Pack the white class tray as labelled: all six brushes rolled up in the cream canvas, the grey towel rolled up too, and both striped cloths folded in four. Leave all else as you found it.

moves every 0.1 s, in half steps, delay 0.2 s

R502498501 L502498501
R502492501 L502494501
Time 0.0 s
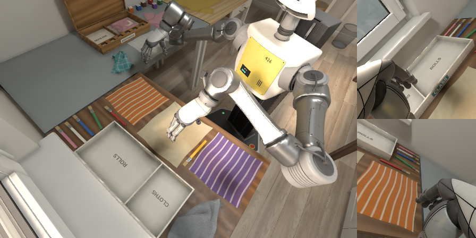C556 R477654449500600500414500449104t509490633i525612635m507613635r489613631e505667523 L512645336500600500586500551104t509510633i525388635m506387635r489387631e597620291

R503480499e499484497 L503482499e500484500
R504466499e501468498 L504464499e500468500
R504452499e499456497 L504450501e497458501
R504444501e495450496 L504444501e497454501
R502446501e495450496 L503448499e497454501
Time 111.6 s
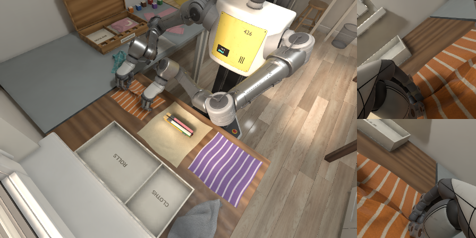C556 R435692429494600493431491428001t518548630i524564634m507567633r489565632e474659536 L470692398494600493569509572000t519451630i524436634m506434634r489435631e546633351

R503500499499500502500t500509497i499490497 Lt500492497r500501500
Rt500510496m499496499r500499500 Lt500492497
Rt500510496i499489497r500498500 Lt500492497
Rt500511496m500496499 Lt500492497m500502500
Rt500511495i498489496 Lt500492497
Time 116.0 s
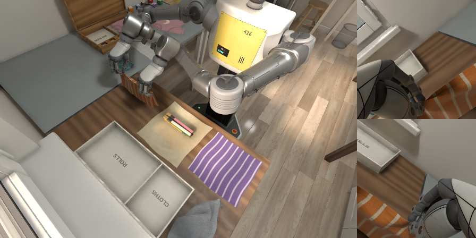C556 R434663429497600496431495428000t518549632i525563636m507563634r489558632e459641534 L469663397496600496569505572000t519450631i526437635m507437634r489440631e543608346

R499500497t501513495 L501500498501500498500t500489495
R495504490503500499500t501513494 L496506492503498497500t500489495
R490510484505498497500t501513494 L492510487505498497500t500489495
R488512484505498497500t501513494 L490512484505498497500t500489495
R488512484504498495500t501513494 L490512484506498496500t500489495
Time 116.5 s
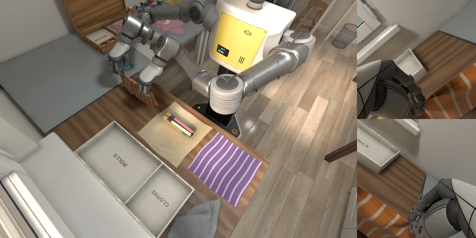C556 R433664428498600498431497427000t518549632i525563636m507563634r489558632e458641531 L469664396498600498569503573000t519450631i526437635m507437634r489440631e544609346

R488512484504498495500t501513494 L492512487506498496500t500489495
R488512484506498496500t501513494 L490514486506496496500t500489495
R489512482506496496500t501514495 L490514484506498496500t500489495
R487514481506496496500t501514495 L488514484506498496500t500489495
R487516481506498496500t501514494 L489516482506498496500t500489495
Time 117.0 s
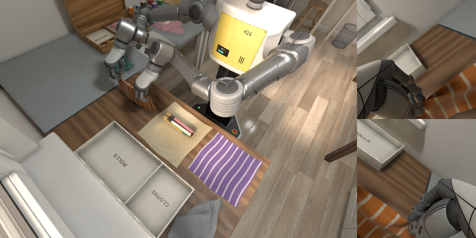C556 R429668423502600503433504426000t518548632i525563636m507563634r489558632e454641525 L465668392503600503567496574000t519451631i526437635m507437634r489440631e544611345

R485518481506498494500t501514494m500496499r500499500 L489518482506496496500t500489495
R485518481506498494500t501514494i498485495 L487520481506496496500t500489495
R485518481506498494500t501514494 L487520483508498494500t500489495
R485520481508498494500t501514494m499495498 L487520483508498494500t500489495
R486520479508498494500t501515494r500499500 L487520481508498494500t500489495
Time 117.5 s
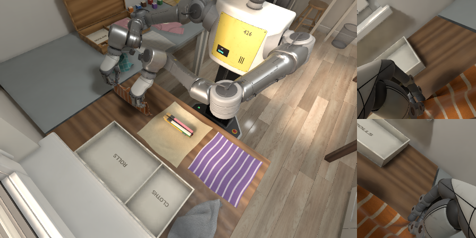C556 R425673418508599509435512425000t518549632i525563636m507563635r489557632e450642517 L461673387508599509564488576000t519451631i526437635m507437634r489440631e545615346

R486520479508498494500t501515494 L487520481508498494500t500489495
R485518481508498494500t501515493 L487520481509498492500t500489495e494508511
R487518481509500492500t501515493i497485494m500495498 L487520481509500492500t500489495e494506511
R487520481511500491500t501515493 L487520481511500493500t500489495e494508511
R487522481511500491500t501515493 L487520481511500491500t500489495
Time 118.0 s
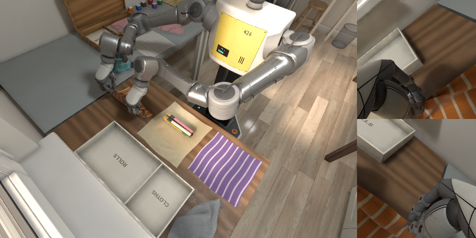C556 R421679413515597518438523425000t518549632i526563636m506562635r489556632e447643507 L457679382515597517562477575000t519451631i526437635m507437634r489440631e544617347

R487520483511500491500t501515494 L487520481511500491500t500489495
R486518485511500491500t501515494 L489518482511500491500t500489495
R490514484511500491500t501515494 L490516484511500491500t500489495
R492512485511500493500t501515494 L492514487511500491500t500489495
R492512487511500493500t501515494 L494514487511500493500t500489495
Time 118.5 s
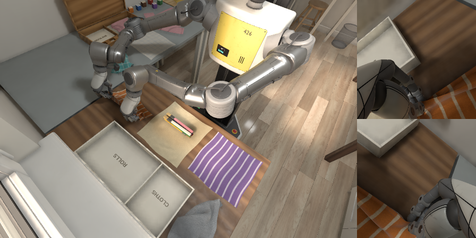C556 R417685408524593528441537428000t518548632i526562636m506562635r489556632e445643495 L453685378524593528559463572000t519451631i526437635m507437634r489440631e542619351

R491512489509500492500t501515494 L493512489511500493500t500489495
R496508492506500494500t501515493 L497508491508500494500t500489495
Rt501515493 Lt500489495
Rt501515493 Lt500489495
R502496501501500503500t501515494 L504496501t500489495
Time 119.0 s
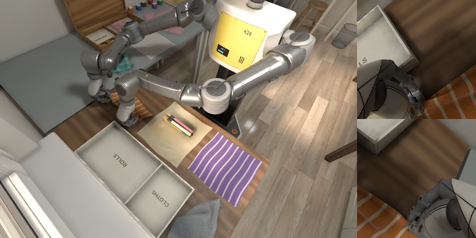C556 R415689405531588536444547432000t518549633i526562636m506562635r489556632e444643487 L451689375530588537556452567000t519451631i526437635m507437634r489440631e539621356

R502498501t501515494 Lt500489495
Rt501515494 Lt500489495
Rt501515493 Lt500489495
Rt501515493 Lt500489495
Rt501515494 Lt500490496i498510496
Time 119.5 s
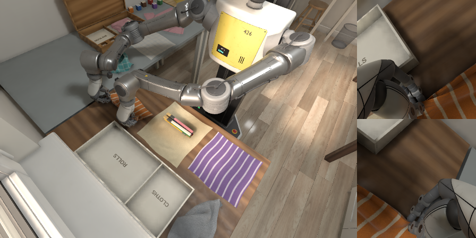C556 R415689405530588536444547432000t518549632i526562636m506562635r489556632e444643487 L451689375530588536557453568000t519451631i526437635m507437634r489440631e539621356

Rt500510496i497489496m500496499r500501500 Lt500493498i498508497m500501500
Rt499499500i498495498m500499500r500504500 Lt500495498
Rt498489501i499502499m500503500r500508500 Lt499499499i499505498m500500501r500499500
R502496501t498488502r500507500 Lt498507502i499501500m500499501r500496500
Rt498489501i500504500r500505500 Lt498512503i500498500m500498501r500494500
Rt499496501 Lt498512503i500497501m500498501
hold
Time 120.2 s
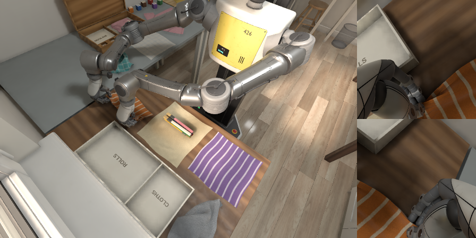C556 R415689405530588536444547432011t516537634i525564635m506564635r489565632e444643487 L451689375530588536557453568004t517457633i525437635m507436635r489437631e539621356

Rt500499500i500502500m500502500r500502500 Li500499500m500499500r500499500
Rm500503500r500502500 L503498499t499503500i500497500m500497500r500497500
R503496499r500502500 Lm500497500r500497500
Rt500499500 Li500498500
hold
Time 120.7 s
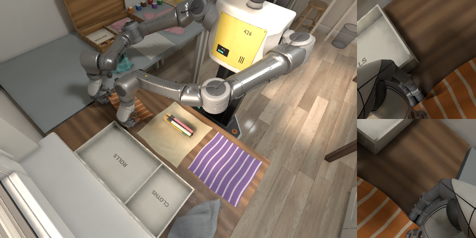C556 R414689405530588536444547432016t516535634i525567635m506567635r489567632e444643487 L451689375530588536557453568018t516466635i525432636m507433635r489432631e539621356

L504496501
R502498501t500498500i500502500m500502500r500502500 Lt500501500i500499500m500499500r500499500
Rt500497500i500503500 Lt500503500i500497500m500497500r500497500
R501496498t500498500i500502500 L501496498t500501500i500499500m500499500r500499500
R498494493497500501500t499497500i500503500m500503500r500503500 L497494495497500501500t499503500i500497500m500497500r500497500
R495492490t500498500m500502500r500502500 L496494492497500503500t500501500i500499500m500499500r500499500
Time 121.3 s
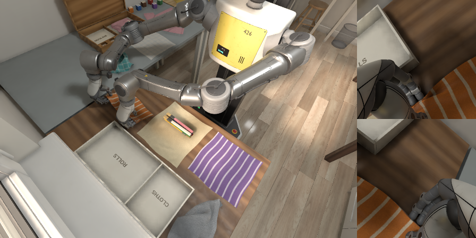C556 R414688405530588536444547432021t515532634i525569635m506569635r489570632e444643487 L451688375530588536557453568023t515469635i525430635m507430636r489429631e539621356

R492490487494500504500t499496500i500504500m500504500r500504500 L494490487494500504500t499504500i500496500m500496500r500496500
R490486484491500508500t500498500i500502500m500501500r500502500 L492486485492500506500t500501500i500499500m500499500r500499500
R492484487491500508500t499496500i500504500m500504500r500504500 L494484487491500508500t499504500i500497500m500495500r500497500
R492482491491500508500t500499500i500501500m500501500r500502500 L497482491491500510500t500501500i499500500m500497500r500499500
R499480497488500511500t499496500i500504500m500504500r500504500 L502480494488500511500t499504500i500497500m499494500r500497500
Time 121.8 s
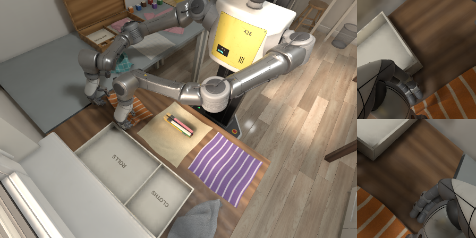C556 R411686401526591531442541430029t515528634i525574635m506573635r489574632e443643486 L448686372526591531559459570028t515472635i525427636m507428635r489426631e539619356

R503476503486498512500t500499500i500501500m500501500r500501500 L511478499488504511500t500501500i500499500m500499500r500499500
R505470512483496513500t499496500i500503500m500504500r500503500 L519472500485508514500t499503500i500496500m500497500r500497500e517482466
R504466514483494513500t500499500i500501500m500501500r500501500 L523468499482510515500t500501500i500499500m500501500r500499500
R503466516483494513500t499497500i500503500m500503500r500503500 L526468498484512516500t499504500i500496500m500497500r500496500
R501466517483494513500t500499500i500501500m500501500r500501500 L530468497487514515500t500501500i500499500m500499500r500499500
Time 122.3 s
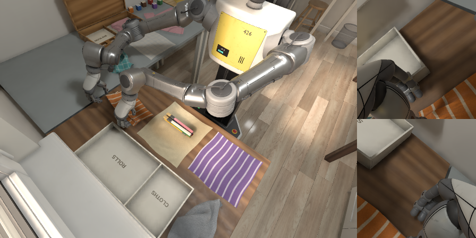C556 R410680402515597519440524424037t514524634i525577635m506578635r489578632e444643495 L450680370516597517566477572036t514475635i525423636m507423635r489423631e544615347

R500470519484492512500t499497500i500503500m500503500r500503500 L533470496487514513500t499504500i500497500m500496500r500497500
R502476520487492508500t500499500i500501500m500501500r500501500 L535472495491516510500t500501500i500499500m500499500r500499500
R502480520492492506500t499496500i500504500m500503500r500503500 L539474496494516506500t499504500i500497500m500497500r500496500
R504482520494492504500t500499500i500501500m500501500r500501500 L544476495496518505500t500500499i500499500m500500499r500499500
R505484525495494503500t499496500i500503500m500504500r500504500 L552478496496518505500t499503500i500497500m500497500r500497500
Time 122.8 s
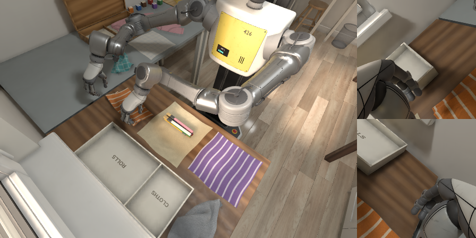C556 R410673406504600507444508417043t514521634i525581635m506581635r488581632e446641507 L458672368506600505577492563043t514479635i525420636m506420635r489419631e553612336

R507484530495492503500t500499500i500501500m500501500r500501500 L559478498496520505500t500501500i500499500m500499500r500499500
R508486534495492503500t499496500i500504500m500503500r500504500 L569480501499522504500t499504500i500496500m500496501r500497500e555486455
R509488537495490503500t500499500i500501500m500501500r500501500 L575480501499522504500t500501500i500499500m500499500r500499500
R509490539497490503500t499496499i500504500m500504500r500504500 L582480501499524502500t499504500i500496500m500496500r500496500
R510492541497490501500t500499500i500501500m500501500r500501500 L587482503499526502500t500501500i500499500m500499500r500499500
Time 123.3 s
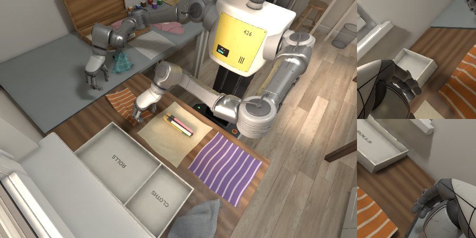C556 R411670414501600502451502413051t513517634i525584635m506584635r488585632e449638518 L474667368501600501588499547050t513482634i525416636m507416636r489416631e567609323

R511494544498490499500t499496500i500504500m500504500r500504500e515474545 L594484503500528500500t499504500i500496500m500496500r500496500
R512494542500490500500 L592486502501526498500m500497500
R506494527m500502500 L558492502501516498500i500497500m500497500r500497500
R503498509500498500500 L521498500
hold
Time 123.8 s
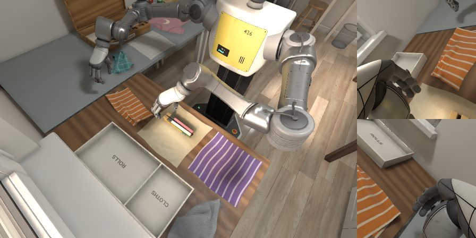C556 R413668425500600500458500409059t512513634i525589635m507589635r488589632e453632529 L496663369499600500596501527058t513486634i525412636m507412635r488411631e586607314

hold
hold
hold
L504498499
R504496501 L504498499
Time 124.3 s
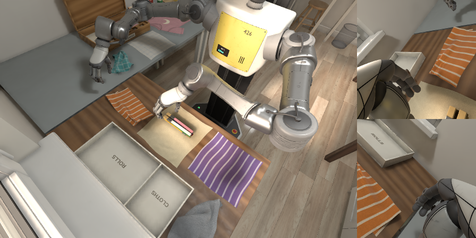C556 R412668425500600500458500409059t512513634i525589635m507589635r488589632e453632529 L496663368500600500596500527059t512486634i525411636m507411635r488411631e586606314

hold
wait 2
R523516493505510497500
R542532486508520496500
R547536486509522497500
R544534487510518495500
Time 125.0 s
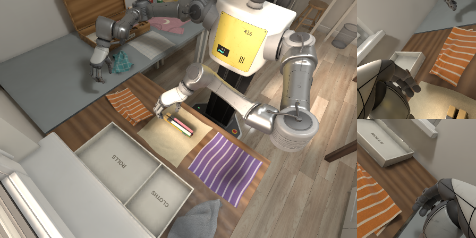C556 R416671424502600502454503411059t512513634i525589635m507589635r488589632e453635528 L496663368500600500596500527059t512486634i525411636m507411635r488411631e586606313

R538532487508516494500
R533530488506516496500
R528528490505512497500
R525526493505510497500
R518524495503506497500
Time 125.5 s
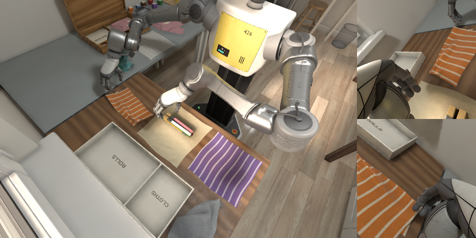C556 R426680421507599509440511421059t512513634i525589635m507589635r488589632e454643522 L496663368500600500596500527059t512486634i525411636m507411635r488411631e586606314

R514520496501504498500
R509518497
R505518497
R504514499
R504510499
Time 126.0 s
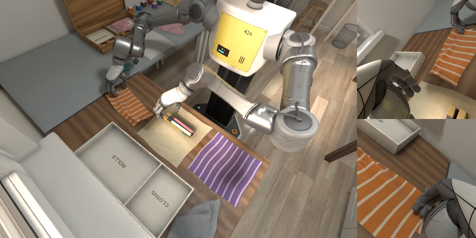C556 R429687419509599510437514424059t512513634i525589635m507589635r488589632e455648520 L496663368500600500596500527059t512486634i525411636m507411635r488411631e586606314

R504508501
R502504501
hold
R501498498
R499498496
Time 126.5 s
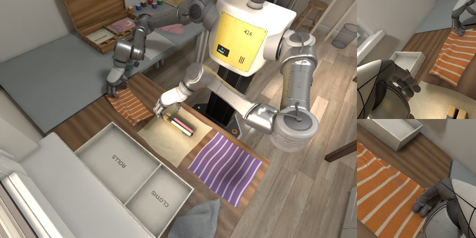C556 R430690419509599510437514424059t512513634i525589635m507589635r488589632e456649520 L496663368500600500596500527059t512486634i525411636m507411635r488411631e586606314

R498498493500498500500
R496498492500496500500
R495498490
R494496487500498500500
R492496487500496500500
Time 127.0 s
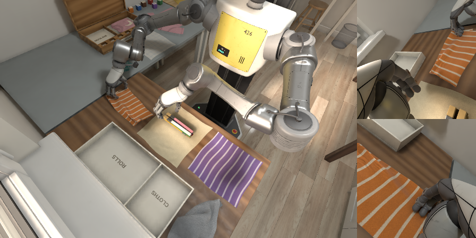C556 R428690418509599511438514423059t512513634i525589635m507589635r488589632e455649518 L496663368500600500596500527059t512486634i525411636m507411635r488411631e586606314

R490498486500494500500
R488498484499494502500
R487498481499496502500
R486496479500496500500
R487496477500494500500
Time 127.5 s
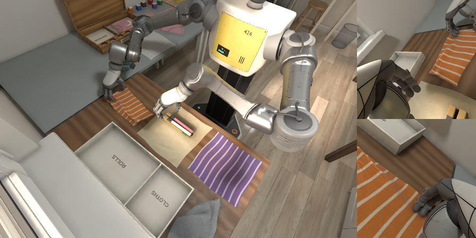C556 R425690413508599511441514420059t512513634i525589635m507589635r488589632e453649514 L496663368500600500596500527059t512486634i525411636m507411635r488411631e586606314

R487496477499492502500
R492498487
hold
hold
hold
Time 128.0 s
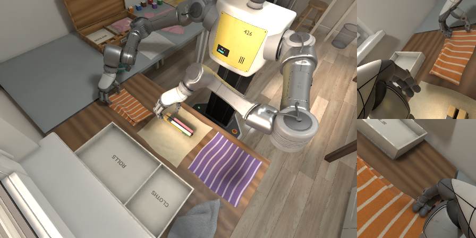C556 R421690408508599512445514417059t512513634i525589635m507589635r488589632e451649509 L496663368500600500596500527059t512486634i525411636m507411635r488411631e586606314

hold
hold
R500498500
R500500500
hold
hold
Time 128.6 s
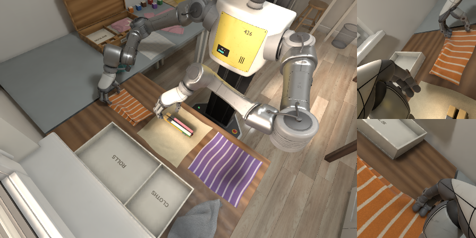C556 R421690408507599512445514418059t512513634i525589635m507589635r488589632e451649509 L496663368500600500596500527059t512486634i525411636m507411635r488411631e586606314

hold
R504490506500502500500
R509484511500504500500
R513488517500504500500
R515494519500504500500
R514498521500506500500
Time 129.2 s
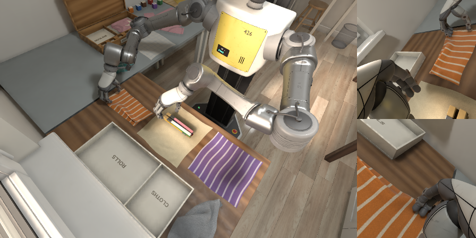C556 R422688410508599511443514419059t512513634i525589635m507589635r488589632e451648511 L496663368500600500596500527059t512486634i525411636m507411635r488411631e586606314

R515500519
R510502514
R506506506
R506508502
R504506501
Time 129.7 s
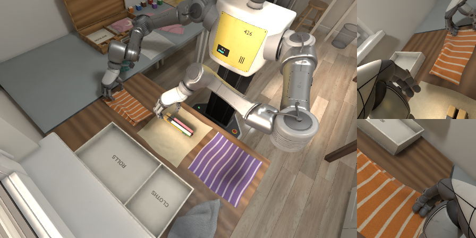C556 R425689415508599511441514420059t512513634i525589635m507589635r488589632e453648516 L496663368500600500596500527059t512486634i525411636m507411635r488411631e586606314

R499502496
R494500492
R493498489500498500500
R493498489500496500500
R493500489m500502501
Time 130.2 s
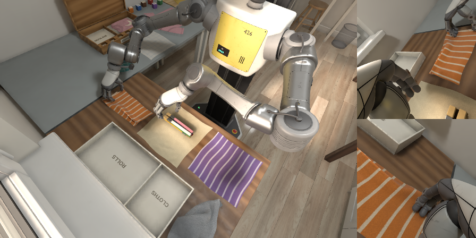C556 R424690413508599511442514420059t512513634i525589635m507588635r488589632e453649514 L496663368500600500596500527059t512486634i525411636m507411635r488411631e586606314

R493498489500498500500
R493498489500498500500
R493500489500498500500
R493500489500496500500m500503500
R495500490
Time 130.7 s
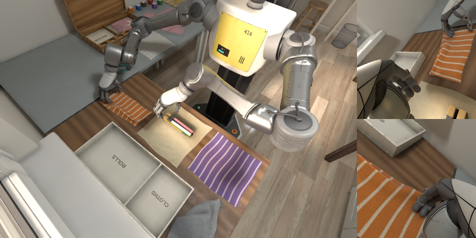C556 R421690410508599511444514419059t512513634i525589635m506587635r488589632e451649511 L496663368500600500596500527059t512486634i525411636m507411635r488411631e586606314

R498500493
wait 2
R502498501m500503501
hold
R504494501497500503500
R505490504491500508500
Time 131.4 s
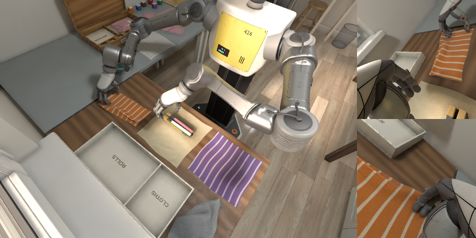C556 R420690409508599511445514418060t512513634i525589635m506589635r488589632e451649509 L496663368500600500596500527059t512486634i525411636m507411635r488411631e586606314

R505486504489500509500m500501500
R506486506489500507500m500498500
R506492506487500506500
R506500506487500508500
R508504507487500508500
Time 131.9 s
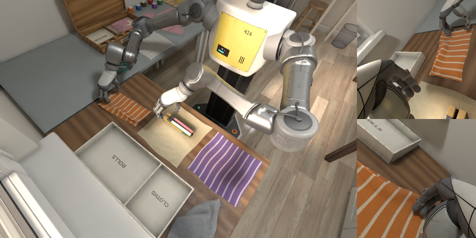C556 R420688409501600502444502417060t512513634i525589635m506590636r488589632e454650515 L496663368500600500596500527059t512486634i525411636m507411635r488411631e586606314

R508504507487500508500
R508504507487500508500
R508502507489500509500
R507504504494500506500
R504504501
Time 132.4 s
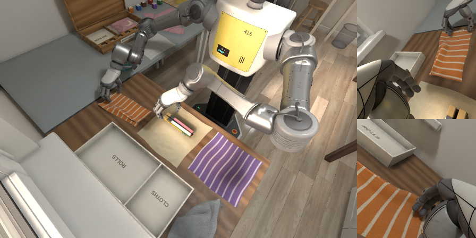C556 R421689411493599490445488418060t512513634i525589635m506589636r488589632e461656522 L496663368500600500596500527059t512486634i525411636m507411635r488411631e586606313

R502504501
R503504499
R501500496500498500500
R498500493
R496500492500498500500
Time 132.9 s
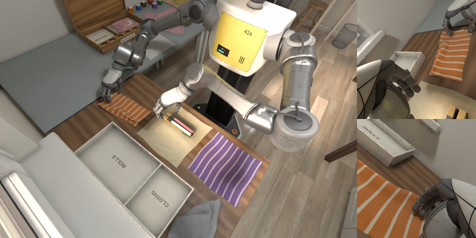C556 R422690410492599489445486417060t512513634i525589635m506589636r488589632e461657522 L496663368500600500596500527059t512486634i525411636m507411635r488411631e586606314

R497500491500496500500
R497500491
R497500491499496502500t500502499
R499500491
R496500492498498499500
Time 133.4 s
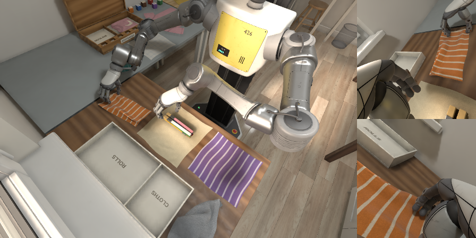C556 R420690408493599489448487416061t512512634i525589635m506589636r488589632e460656520 L496663368500600500596500527059t512486634i525411636m507411635r488411631e586606314

R496498492498496499500t500501500
R496498492
R499498491499498502500t500501501
R499498491500498500500
R500498494500498500500
